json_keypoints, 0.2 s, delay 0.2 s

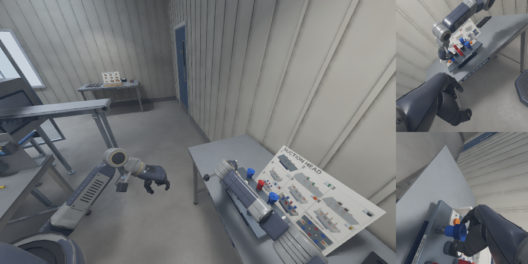R 650 -40 154, 15 -48 -86, 96 29 1, 24, tips 15 19 124, 15 73 125, 7 44 72, -10 40 64, -22 39 58. L 418 275 242, 0 0 -100, -50 86 0, 29, tips 15 -16 124, 15 -77 125, 6 -44 74, -10 -40 66, -21 -39 60. Base. Camera 121 24 765, 82 21 -54, 25 -97 0
{"right": {"points": [631.6, 17.6, 257.1, 628.8, -46.6, 153.4, 670.8, -33.9, 153.7], "thumb": [14.8, 19.5, 124.0], "index": [15.1, 72.8, 125.4], "middle": [6.5, 43.8, 72.2], "ring": [-9.8, 40.1, 63.9], "little": [-21.6, 39.2, 57.9]}, "left": {"points": [418.2, 275.7, 361.5, 405.8, 296.4, 241.4, 430.5, 253.9, 241.6], "thumb": [15.2, -16.1, 124.0], "index": [15.2, -76.9, 125.3], "middle": [6.4, -43.8, 74.1], "ring": [-9.6, -40.2, 66.2], "little": [-20.8, -38.8, 59.8]}, "base": [0.0, 0.0, 0.000]}

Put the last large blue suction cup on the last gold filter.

{"right": {"points": [631.6, 18.3, 247.0, 630.6, -45.3, 143.3, 669.2, -33.5, 143.6], "thumb": [15.1, 21.9, 123.7], "index": [15.4, 69.6, 124.7], "ring": [-9.8, 40.2, 63.8], "little": [-21.2, 39.2, 58.5]}, "left": {"points": [418.4, 275.8, 361.4, 406.0, 296.6, 241.3, 430.7, 254.0, 241.5], "thumb": [15.3, -16.1, 124.0], "index": [15.4, -77.7, 125.1], "middle": [6.4, -43.0, 73.7], "ring": [-9.7, -40.2, 66.3], "little": [-20.6, -38.8, 59.9]}, "base": [-0.2, -0.1, 0.000]}
